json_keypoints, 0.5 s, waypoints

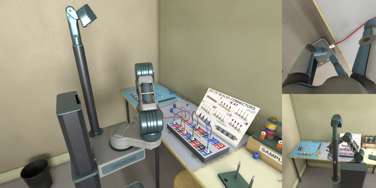R 325 242 57, 6 1 -100, 22 -98 0, 15, tips 0 -18 156, 123 0 139, 0 17 155, -123 0 139. Base. Camera -130 -678 731, 39 83 -40, 89 -45 -5
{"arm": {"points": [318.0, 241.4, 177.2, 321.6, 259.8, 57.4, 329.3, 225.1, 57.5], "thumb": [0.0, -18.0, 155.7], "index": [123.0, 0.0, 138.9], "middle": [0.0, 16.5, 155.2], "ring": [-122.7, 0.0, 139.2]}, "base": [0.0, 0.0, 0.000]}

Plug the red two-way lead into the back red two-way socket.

{"arm": {"points": [359.6, 242.1, 175.4, 343.9, 251.3, 55.4, 376.0, 234.9, 55.4], "thumb": [0.0, -20.0, 157.1], "index": [124.4, 0.0, 138.1], "middle": [0.0, 19.8, 156.9], "ring": [-124.3, 0.0, 138.2]}, "base": [-0.2, 0.0, 0.000]}
